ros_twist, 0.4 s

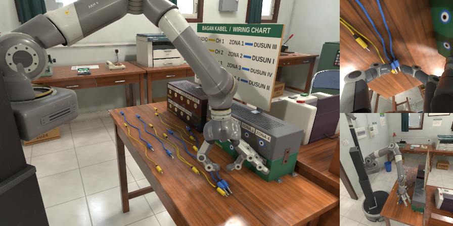R 288 -524 49, -10 -15 -98, 28 -95 11, 20, tips 0 -23 158, 30 124 158, 0 20 160, -30 122 159. Base. Camera -349 -600 494, 86 36 -37, 39 -92 0

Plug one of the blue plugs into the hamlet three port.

twist: {linear: {x: -0.001, y: 0.001, z: -0.017}, angular: {x: 0.05, y: 0.01, z: -0.01}}
gripper: {position: 0.019}
thumb: {thumb_x: 0.000, thumb_y: 0.000, thumb_z: 0.000}
index: {index_x: 0.000, index_y: 0.003, index_z: -0.001}
middle: {middle_x: 0.000, middle_y: 0.000, middle_z: 0.000}
ring: {ring_x: 0.000, ring_y: 0.000, ring_z: 0.000}
cmd_vel: {linear: {x: 0.000, y: 0.000}, angular: {z: 0.000}}
